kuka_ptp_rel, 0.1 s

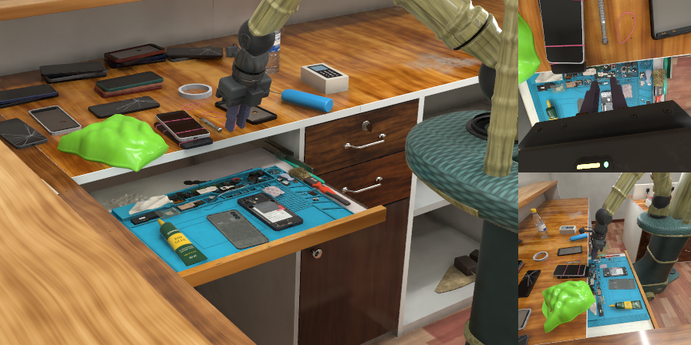R joints -50 46 -23 101 22 20 11, 546 292 165, 31 3 -95, 10 -99 0, 20. Torso joints 613. Camera -934 1242 869, 75 -51 -42, -56 -83 1

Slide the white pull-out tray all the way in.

PTP_REL {A1 -2.14, A2 -0.73, A3 -1.29, A4 2.40, A5 2.18, A6 -1.91, A7 -1.24}
GRIP(0.4)
SET_torso({t1 -1.3})
